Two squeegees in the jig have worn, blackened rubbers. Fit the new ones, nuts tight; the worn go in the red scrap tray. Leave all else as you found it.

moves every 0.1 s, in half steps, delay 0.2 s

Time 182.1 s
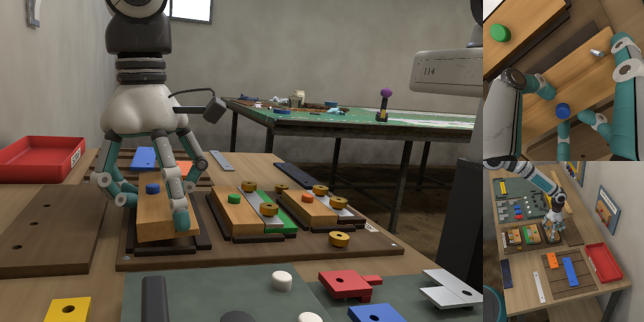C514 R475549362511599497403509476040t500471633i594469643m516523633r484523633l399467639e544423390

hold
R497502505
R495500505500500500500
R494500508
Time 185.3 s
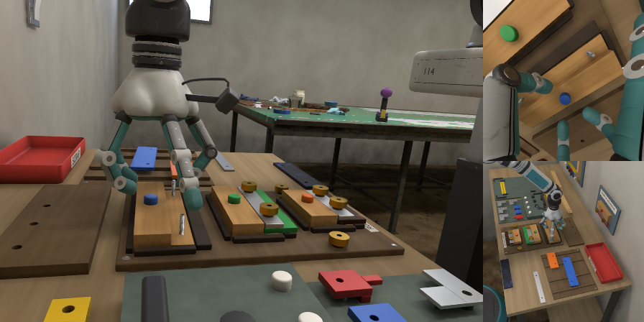C514 R477543363501600498403500476057t500464638i613463629m521529637r479529637l387463629e549413391

hold
hold
hold
hold
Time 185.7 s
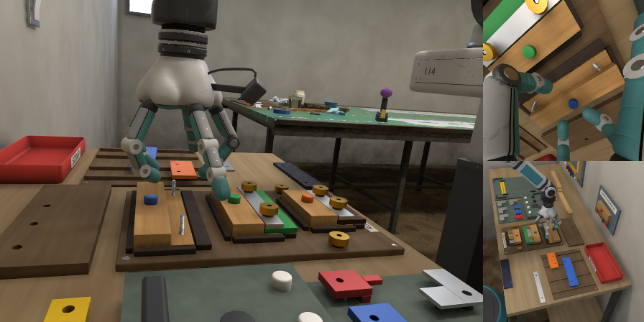C514 R483540364499600500403499476057t500464638i613463629m521529637r479529637l387463629e553408391

hold
R501496504
hold
hold
hold
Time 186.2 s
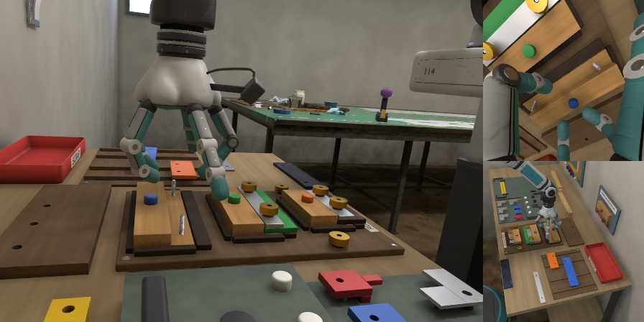C514 R483540365500600500403500476057t500464638i613463629m521529637r479529637l387463629e553408391

R493498524500526500500t500499502m501501502r499501502
R484498547500554500500
R479500567498576500500t500499501
R475500578498590500500
R473500585500596500500
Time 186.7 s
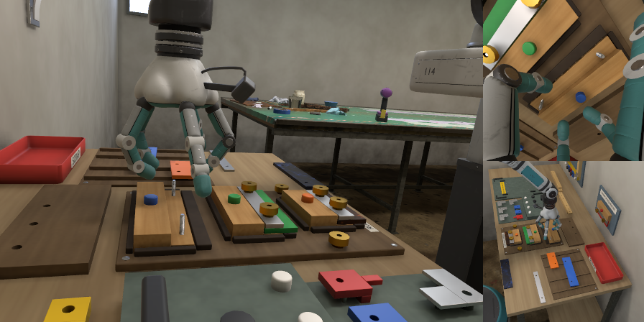C514 R481540369500600500400500495059t500463639i613463629m522530639r478530638l387463629e552408394

R471500585500598500500
R471500585500600500500
R471500585500600500500
R471500585500600500500
